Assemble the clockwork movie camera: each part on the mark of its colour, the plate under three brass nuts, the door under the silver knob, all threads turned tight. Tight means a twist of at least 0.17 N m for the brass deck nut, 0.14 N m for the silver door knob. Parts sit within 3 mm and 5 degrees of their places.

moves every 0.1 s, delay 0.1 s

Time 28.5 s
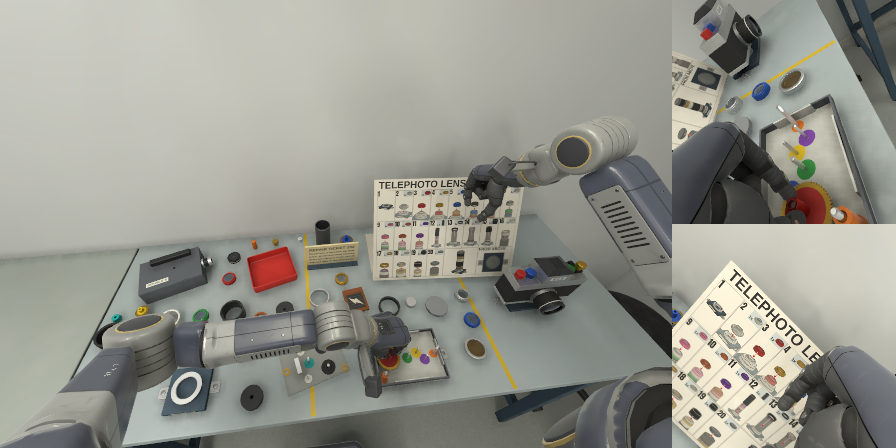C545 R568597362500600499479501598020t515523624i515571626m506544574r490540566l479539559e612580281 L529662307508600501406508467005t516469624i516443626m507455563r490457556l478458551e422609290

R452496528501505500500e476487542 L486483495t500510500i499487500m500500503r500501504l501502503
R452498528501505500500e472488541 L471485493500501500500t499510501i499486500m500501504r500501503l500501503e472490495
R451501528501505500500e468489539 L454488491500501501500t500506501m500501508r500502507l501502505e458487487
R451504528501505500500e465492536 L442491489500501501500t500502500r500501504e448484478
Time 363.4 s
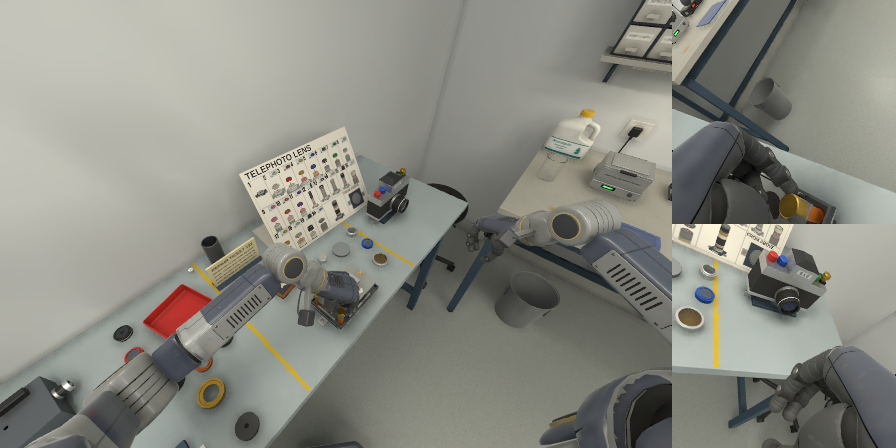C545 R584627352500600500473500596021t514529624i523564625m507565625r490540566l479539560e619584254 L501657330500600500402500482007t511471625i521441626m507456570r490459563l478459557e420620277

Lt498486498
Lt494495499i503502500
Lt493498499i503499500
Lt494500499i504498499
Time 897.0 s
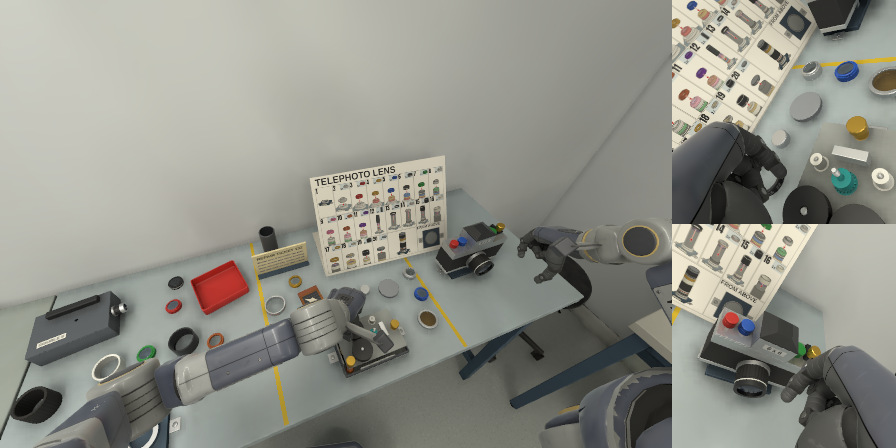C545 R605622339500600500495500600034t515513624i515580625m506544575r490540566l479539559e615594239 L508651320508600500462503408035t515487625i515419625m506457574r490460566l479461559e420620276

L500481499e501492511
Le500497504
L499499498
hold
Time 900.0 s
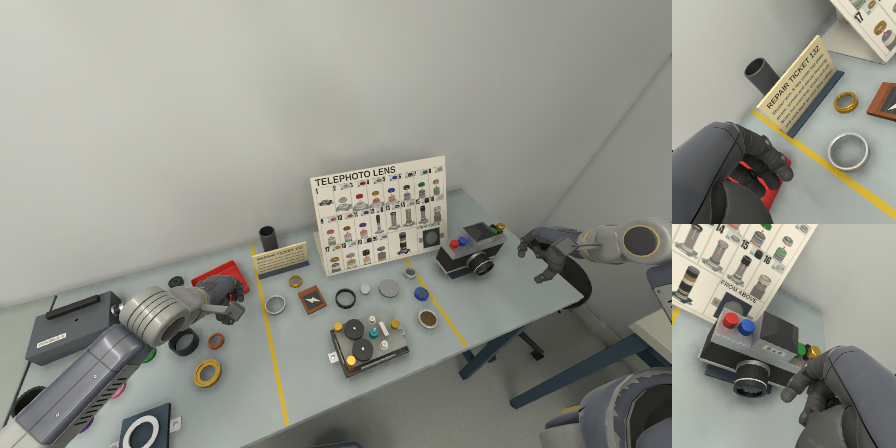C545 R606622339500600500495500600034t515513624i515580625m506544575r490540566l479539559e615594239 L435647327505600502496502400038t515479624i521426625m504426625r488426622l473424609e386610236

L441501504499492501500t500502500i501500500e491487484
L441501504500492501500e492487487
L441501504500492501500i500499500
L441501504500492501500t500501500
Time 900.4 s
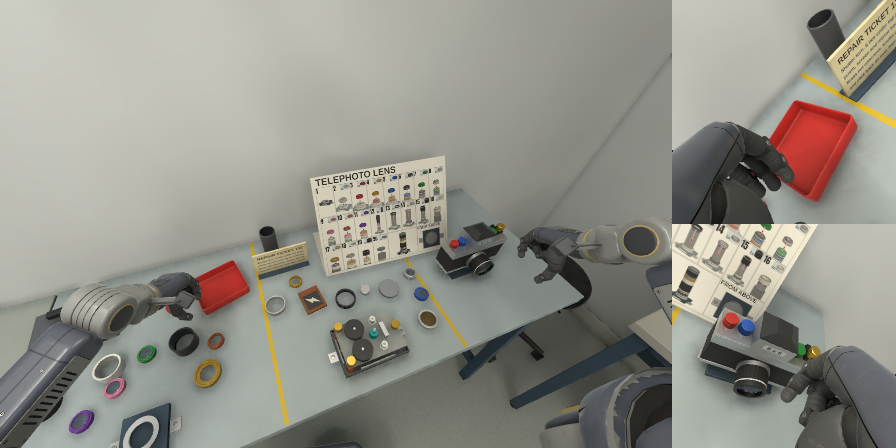C545 R606622339500600500495500600034t515513624i515580625m506544575r490540566l479539559e615594239 L406647330504600501510501401037t515479624i521427625m504427625r488426622l473424609e381603228

L441500504500492501500
L441500504500491501500e493489500
L442501503500491501500e492488503
L442501504500492501500e493490507
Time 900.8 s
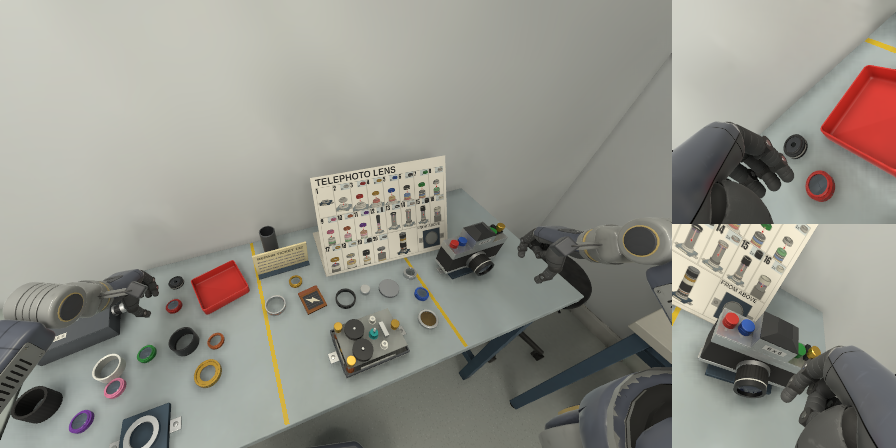C545 R606622339500600500495500600034t515513624i515580625m506544575r490540566l479539559e615594239 L380647332503600501523501403038t515480624i521427625m504427625r488426622l473424609e379598228

L442500504500492501500e494491510
L442500504500492501500e494490513
L441501503500492502500e494490517
L444501503499492501500
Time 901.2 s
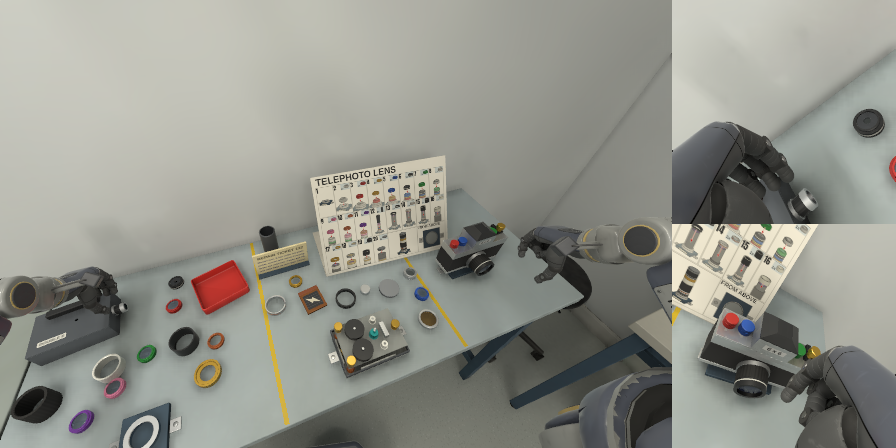C545 R606622339500600500495500600034t515513624i515580625m506544575r490540566l479539559e615594239 L357648334502600501533500406038t515480624i521427625m504427625r488426622l473424609e376595231

L449500503500492501500
L458500503500494501500
L468500501500495501500
L480500500
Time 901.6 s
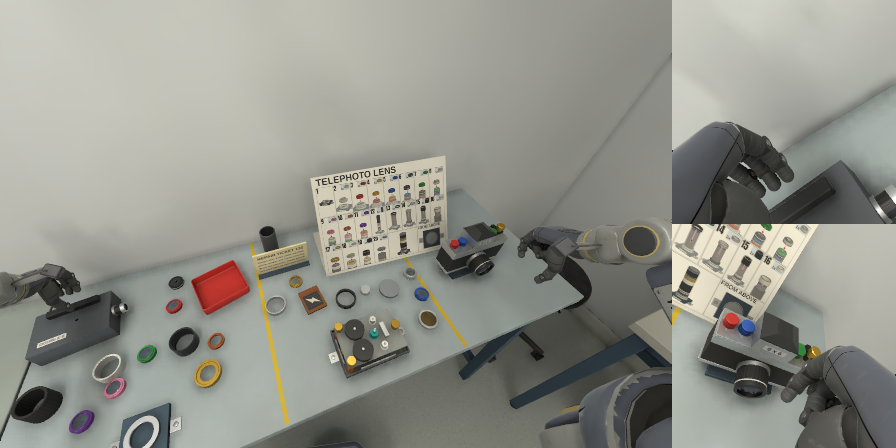C545 R606622339500600500495500600034t515513624i515580625m506544575r490540566l479539559e615594239 L335648336501600500543500410038t515480624i521427625m504427625r487426622l473424609e375591240

L492499499500499501500
hold
L501499499
hold
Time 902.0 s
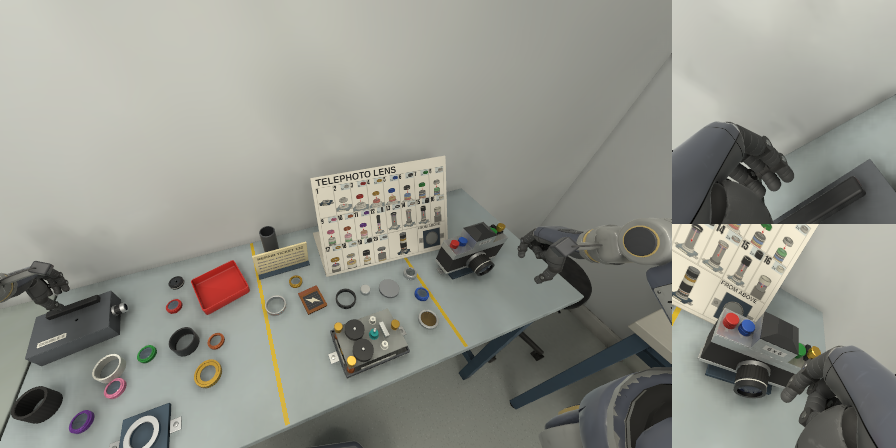C545 R606622339500600500495500600034t515513624i515580625m506544575r490540566l479539559e615594239 L329648336500600500546500411038t515480624i521427625m504427625r487426622l473424609e375591243

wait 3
L501499499
hold
hold
L501506499t500496500i500504500m500504500r500505500l500503500
L501514498t500495500m500505500r500506500l500504500
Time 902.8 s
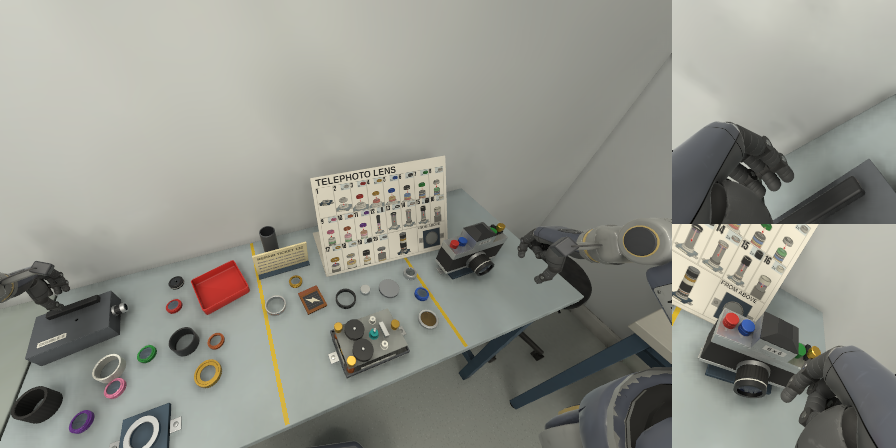C545 R606622339500600500495500600034t515513624i515580625m506544575r490540566l479539559e615594239 L329649336500600500546500411038t515480624i521427625m504427625r487427622l473424609e375591243

L501520498t500495500i500505500m500505500l500504500e503506503
L501522499i500501500m500501500l500504500
L500517499t500492498i500504499m500502499
L500510499t500498500i500501500m500501500
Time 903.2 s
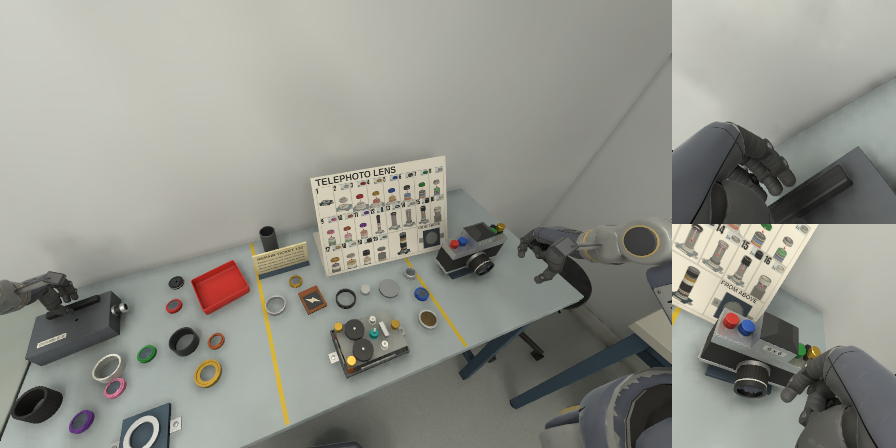C545 R606622339500600500495500600034t515513624i515580625m506544575r490540566l479539559e615594239 L330658336500600500546500411026t515473624i521432625m504432625r488432622l473430609e377594245

Lt500494499i500504500m500502500
Lt500501500i500499500m500499500
L501499499t500503500i500498500m500499500
Lt500504501i500498500m500499500
Lt500498501i500503501m500503501r500505500l500504500
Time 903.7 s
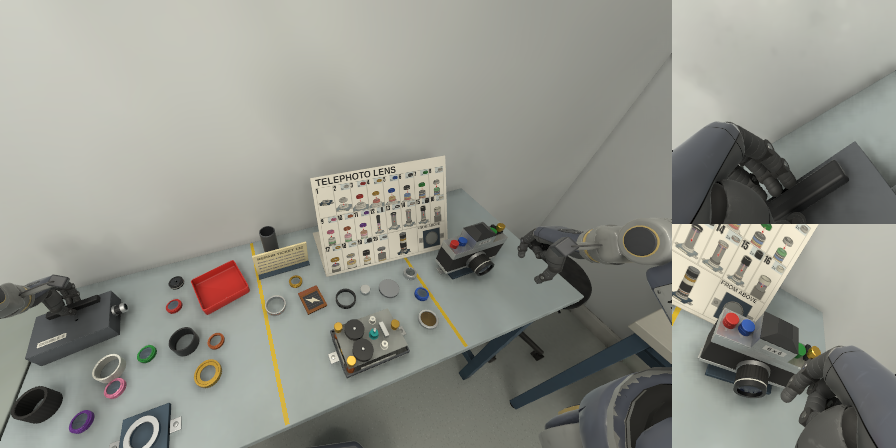C545 R606622339500600500495500600034t515513624i515580625m506544575r490540566l479539559e615594239 L330659336500600500546500411023t515471624i521433625m504432625r488432622l473430609e377595245

Lm500504500r500506500l500505500
L500500499t500495500i500505500m500505500r500506500l500505500
L500501499500499500500t500495500i500500499m500505500r500506500l500506500
Lt499500500m500505500r500506500l500506500
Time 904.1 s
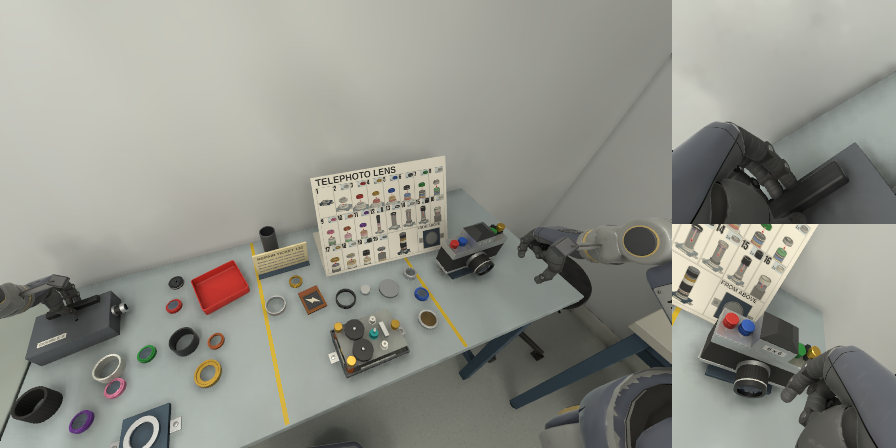C545 R606622339500600500495500600034t515513624i515580625m506544575r490540566l479539559e615594239 L330659336500600500546500411019t515469625i521434626m504436625r488438622l472435609e377595245

Lm500505500r500501499l500506500
Lt501492498i500505499m500501499r500504499l500502500
Lt502477492i500512497m500503498r501504498
Lt504465484i499518494m500507496
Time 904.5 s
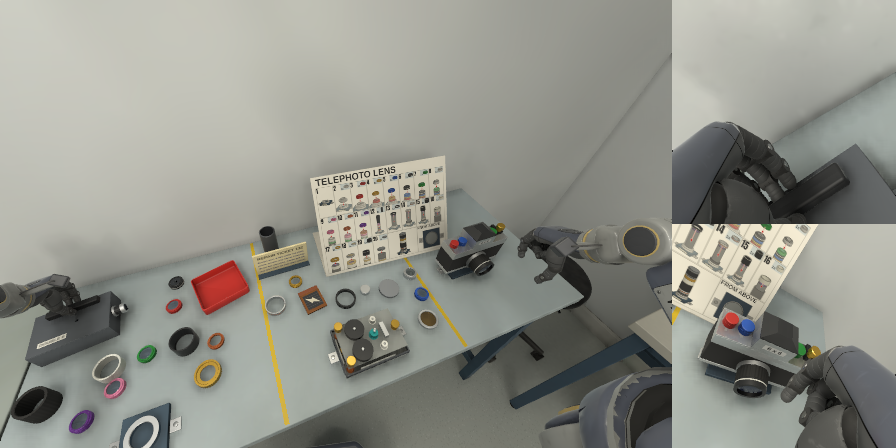C545 R606622339500600500495500600034t515513624i515580625m506544575r490540566l479539559e615594239 L330659336500600500546500411016t515469625i521437625m504439625r487440622l472441609e377595245

Lt504464483i499516494m500509496r501506498
Lt504466484m500510496
Lr500506498
L501501499r500506498
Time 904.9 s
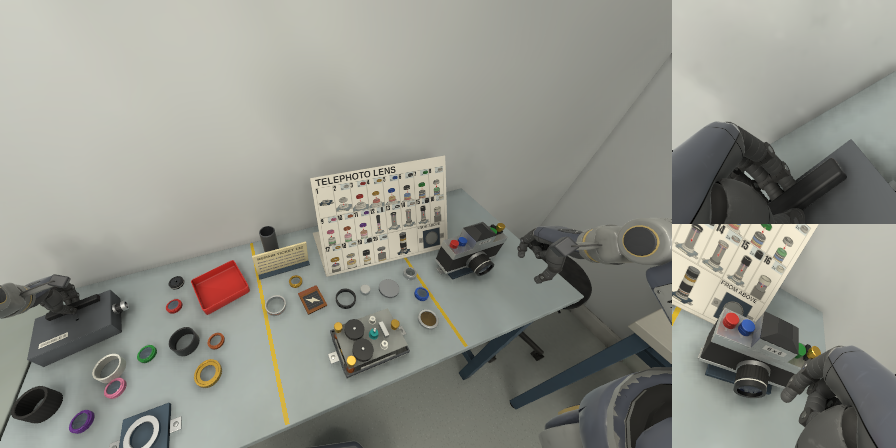C545 R606622339500600500495500600034t515513624i515580625m506544575r490540566l479539559e615594239 L330659336500600500546500411012t515466624i520439624m504439625r488440622l472441609e377595245

hold
hold
hold
hold
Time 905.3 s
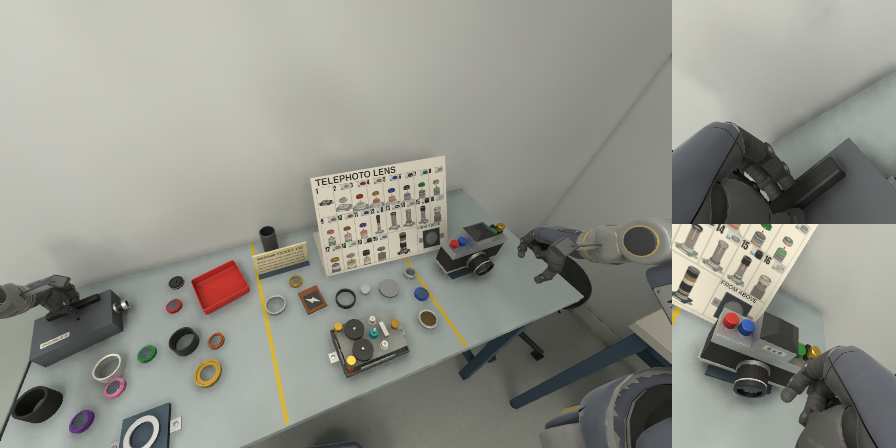C545 R606622339500600500495500600034t515513624i515580625m506544575r490540566l479539559e615594239 L330659336500600500546500411012t516466624i520439624m503440625r487441622l472441609e377595245

hold
L500498500
L500495500t502467485i500517494r501506498
L500490500
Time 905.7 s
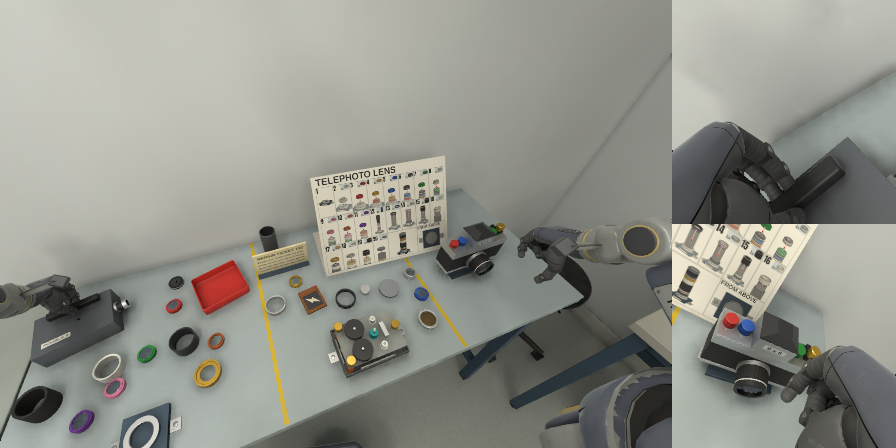C545 R606622339500600500495500600034t515513624i515580625m506544575r490540566l479539559e615594239 L330659336500600500546500411012t516466624i520438624m503440625r487441622l472441609e377595245

L500485499
L500483498t501468484i500519492
L500483498
L501488498
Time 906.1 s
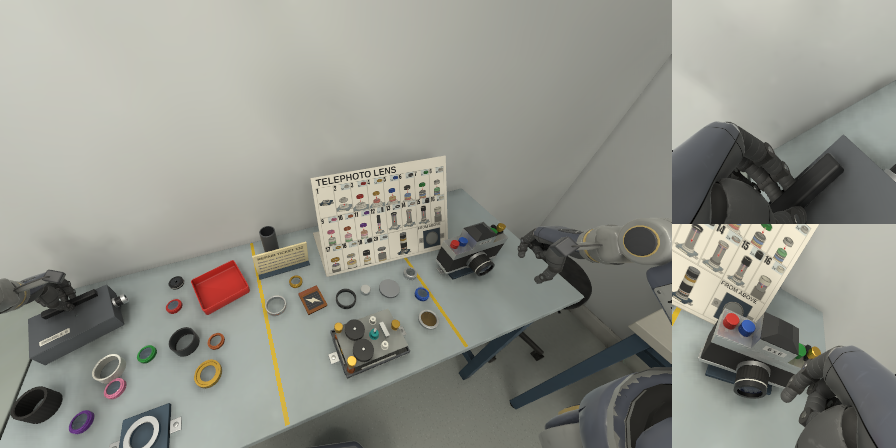C545 R606622339500600500495500600034t515513624i515580625m506544575r490540566l479539559e615594239 L330655336500600500546500411012t517465624i520438625m503440625r487443621l472441609e376593243

hold
L500498500t499468484i500518493m501509496r501503499
hold
hold
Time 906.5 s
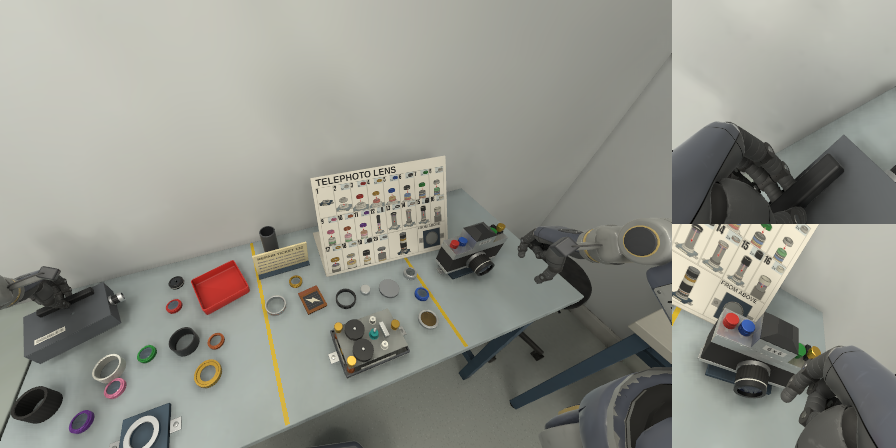C545 R606622339500600500495500600034t515513624i515580625m506544575r490540566l479539559e615594239 L330652336500600500546500411012t517466624i520438625m503440625r488443622l472441609e376592243

hold
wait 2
L501497498
Lt498468484
hold
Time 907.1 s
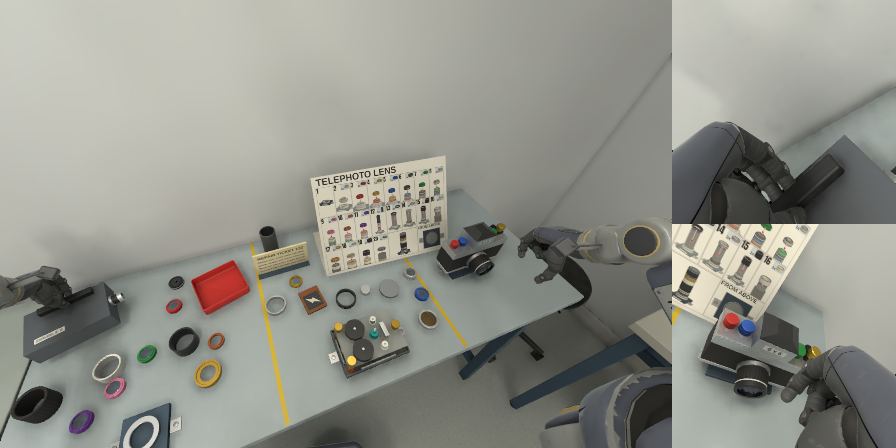C545 R606622339500600500495500600034t515513624i515580625m506544575r490540566l479539559e615594239 L330652336500600500546500411012t517466624i520438625m504440625r488442622l472441609e376592243

hold
L507487499e496493496
L516475499500501500500e495490490
L530472497499502499500e496491485
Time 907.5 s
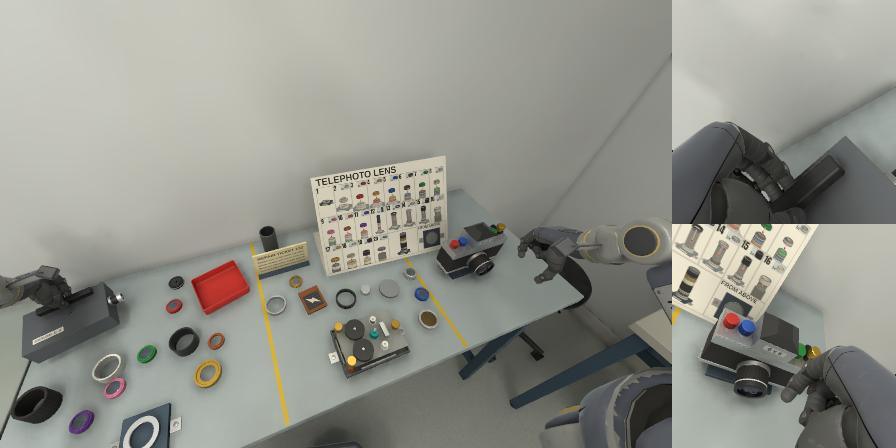C545 R606622339500600500495500600034t515513624i515580625m506544575r490540566l479539559e616594239 L332648336500600500546500411012t516466624i520438625m504440625r488442622l472441609e375590240

L541474496499502499500e497494483
L548479497500502500500e499497484
L550483497500502499500e500499488
L551487497499502499500t497468485i500518493e500500492
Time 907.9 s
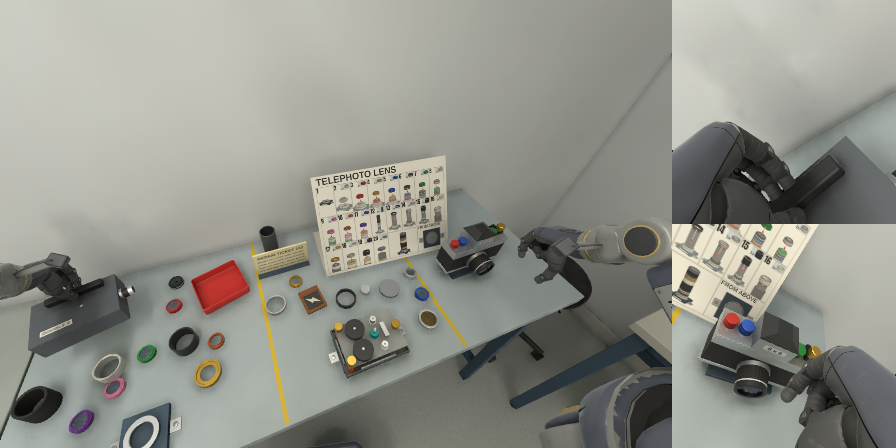C545 R606622339500600500495500600034t515513624i515580625m506544575r490540566l479539559e615594239 L350639335500600500543500410012t516466624i520438625m504440625r488442622l472441609e374589233

L551489497499503499500e501502495
L552490497e501502498
L552491497499502499500e501503502
L551492497499503499500e501503505
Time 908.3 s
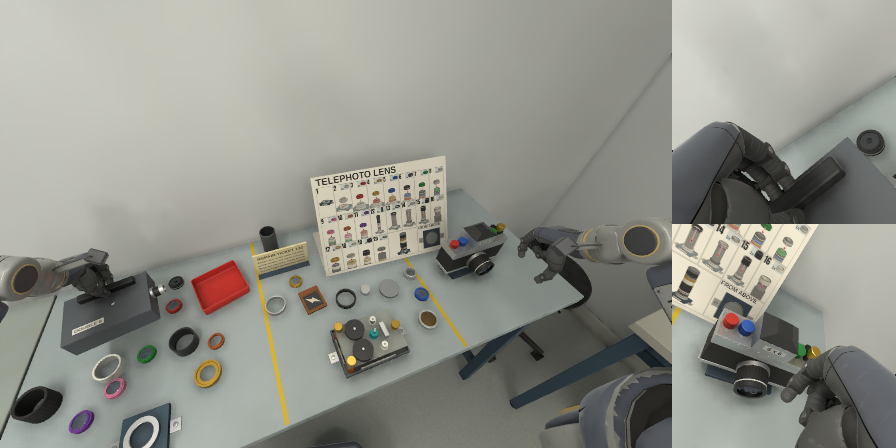C545 R606622339500600500495500600034t515513624i515580625m506544575r490540566l479539559e615594239 L372635334501600500541499409012t515466624i520439624m504440625r488441622l472441609e375590231

L552493497500503499500e500501508
L552495497500503499500
L552495496
L552495496499502499500e502504520
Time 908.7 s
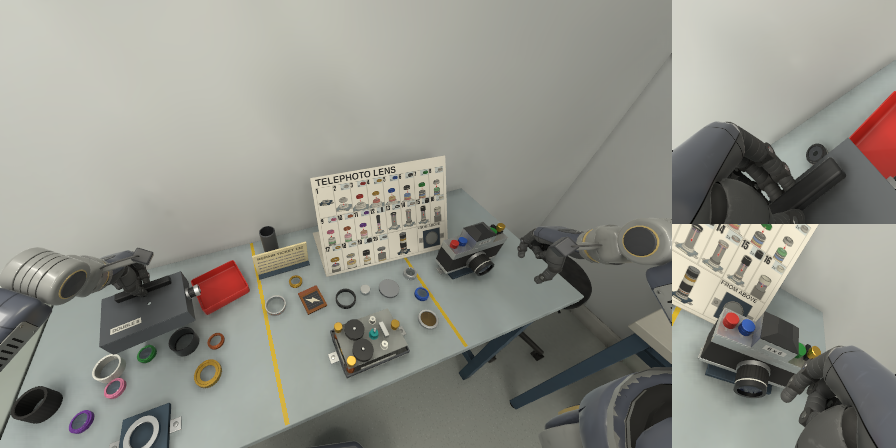C545 R606622339500600500495500600034t515513624i515580625m506544575r490540566l479539559e615594239 L395632332501600500537499407012t515466624i520439624m504440625r488441622l472441609e375593236

L551495497499503499500e502503525
L551496497499503499500e504504528
L552497497499502499500e506505532
L551497497499502500500e509505536
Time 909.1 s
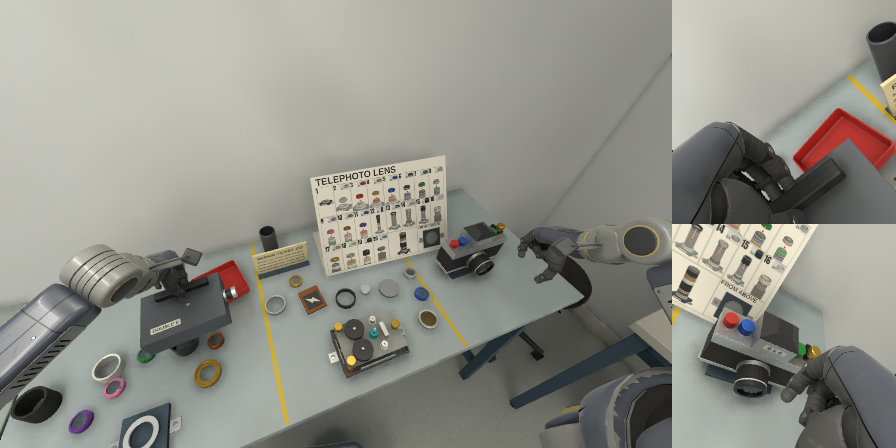C545 R606622339500600500495500600034t515513624i515580625m506544575r490540566l479539559e615594239 L418631331502600499533498406012t515466624i520439624m504440625r488441622l472441609e377595248

L551497496499503500500e512505539
L552497496500503499500e515505540
L551498497500502499500e519505542
L551498497499502499500e524504543
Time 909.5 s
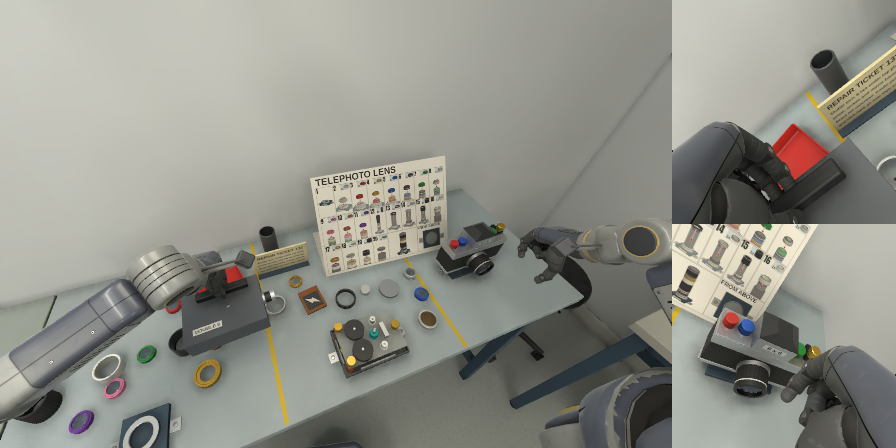C545 R606622339500600500495500600034t515513624i515580625m506544575r490540566l479539559e615594239 L441630330502600499530498405012t515466624i520439624m504440625r488441622l472441609e384597265

L551498496499503499500e529504542
L551499496e533503541
L551499496500502499500e536502539
L551499496500503499500e540500536
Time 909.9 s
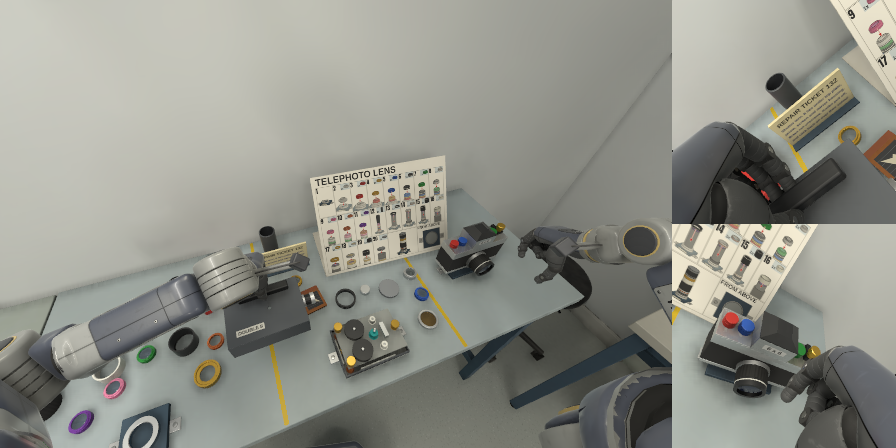C545 R606622339500600500495500600034t515513624i515580625m506544575r490540566l479539559e615594239 L464630328503600498527497404012t515466624i520439624m504440625r488441622l472441609e398598283

L551500496499503499500e542501532
L551500497499503500500e544500529
L550501496500503500500e545499524
L550501496500502499500e545497520
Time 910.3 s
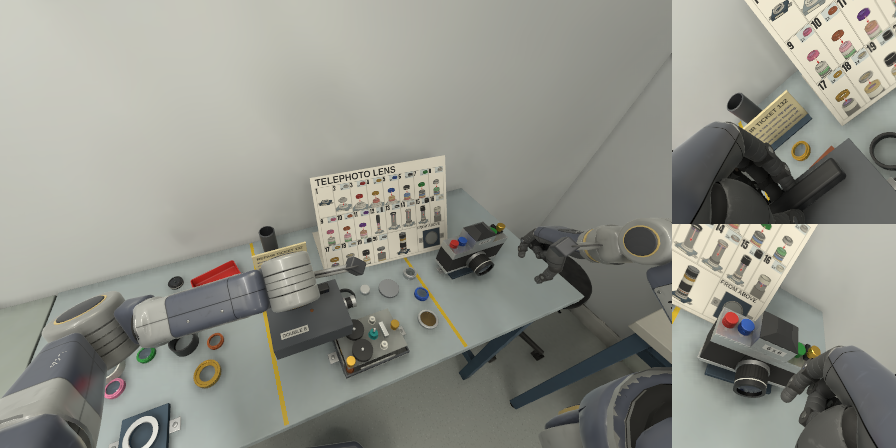C545 R606622339500600500495500600034t515513624i515580625m506544575r490540566l479539559e615594239 L487631327503600497523496403012t515466624i520439624m504440625r488441622l472441609e418598296

L550501496500502499500e545496517
L546502496500502499500e542496513
L540503497500502499500
L531503498500502499500
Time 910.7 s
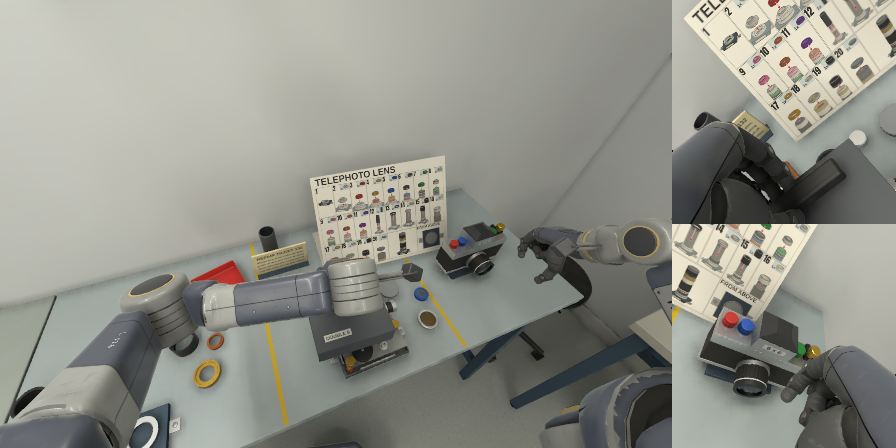C545 R605622339500600500496500600034t515513624i515580625m506544575r490540566l479539559e614594239 L508632326503600497520496402012t515466624i520439624m504440625r488441622l472441609e436597301

L522504498
L510510498500501499500
L502515498
L498510499
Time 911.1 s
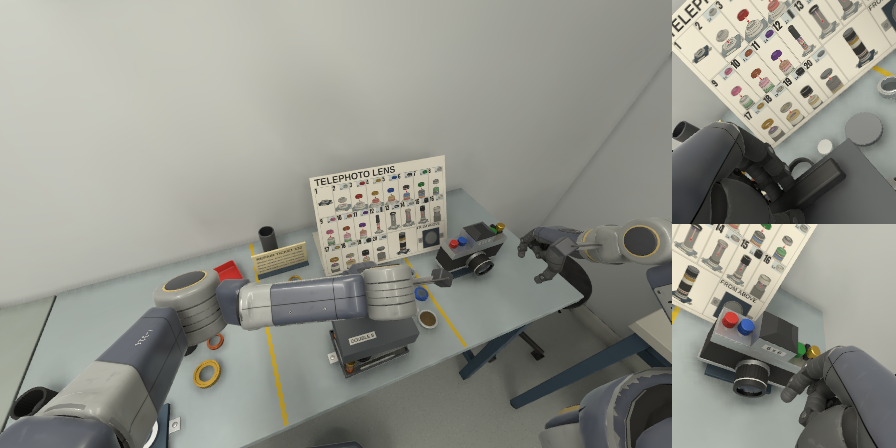C545 R605622339500600500495500600034t515513624i515580625m506544575r490540566l479539559e614594239 L516635325503600497518496402012t515466624i520439624m504440625r488441622l472441609e441597301

hold
hold
hold
hold
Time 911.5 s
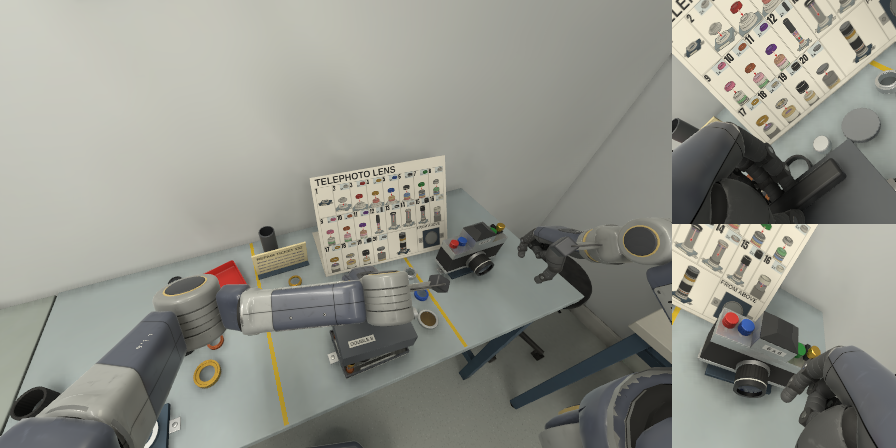C545 R605622339500600500495500600034t515513624i515580625m506544575r490540566l479539559e614594239 L516638326504600497518496402012t515466624i520439624m504440625r488441622l472441609e441599300

hold
L498499499
hold
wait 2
L498500498498495500500
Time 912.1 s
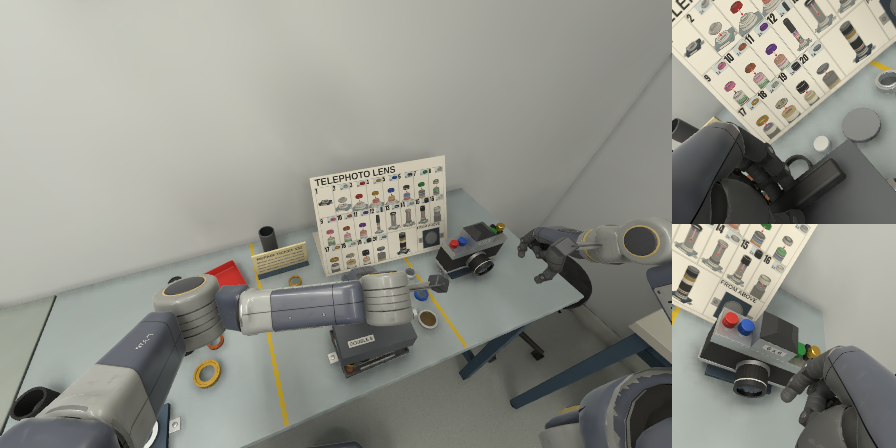C545 R605622339500600500495500600034t515513624i515580625m506544575r490540566l479539559e614594239 L516638326504600497518496402012t515466624i520439624m504440625r488441622l472441609e441599300

L498502499497491501500e509498501
L499501499498493501500
hold
hold
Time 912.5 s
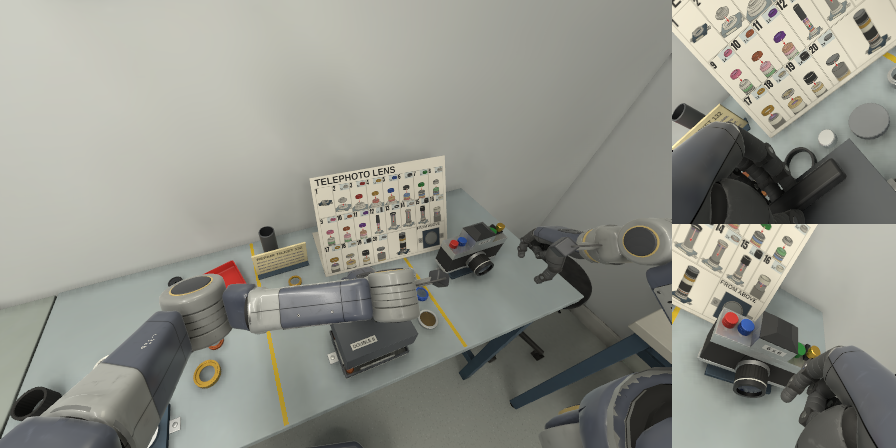C545 R605623339500600500495500600034t515513624i515580625m506544575r490540566l479539559e614594239 L516640325503600494527494404012t515466624i520439624m504440625r488441622l472441609e443599300

hold
L498500499
L498503500500501499500
L499510500
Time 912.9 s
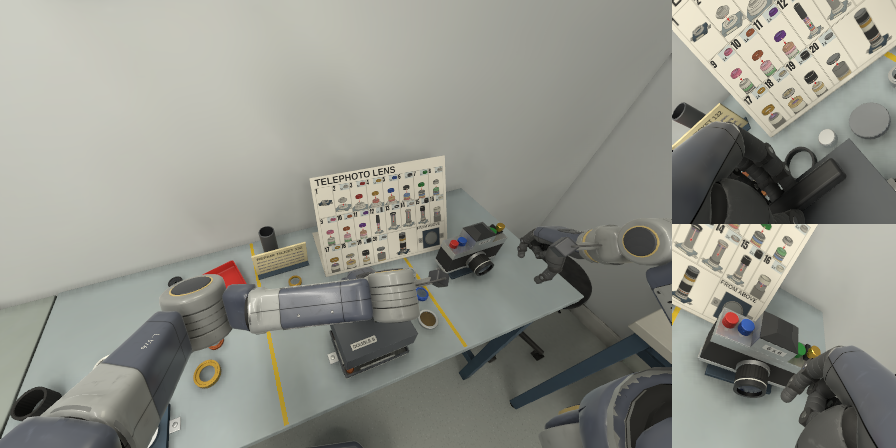C545 R605622339500600500495500600034t515513624i515580625m506544575r490540566l479539559e614594239 L515640326503600495527494404012t515466624i520439624m504440625r488441622l472441609e443599300

L499516499
L499518498
L499516499
L499512499
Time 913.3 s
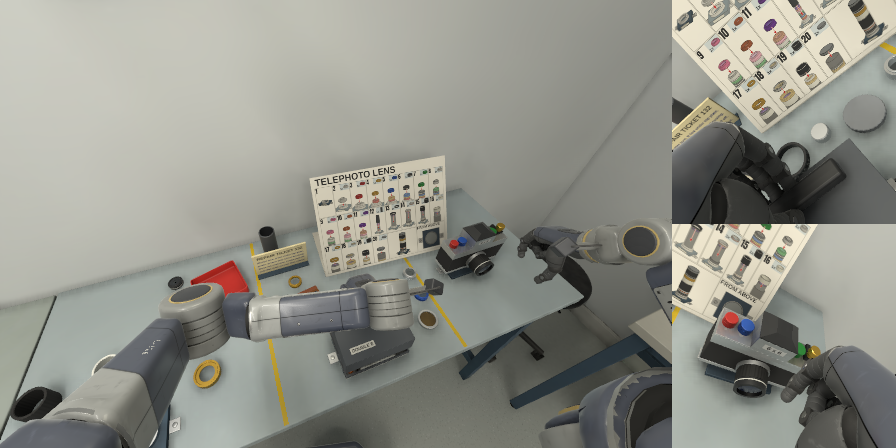C545 R605622339500600500495500600034t515513624i515580625m506544575r490540566l479539559e614594239 L515648326504600494526494404012t515466624i520439624m504440625r488441622l472441609e442603298

L499506499
L499504498e500499501
L499504498
L499502499
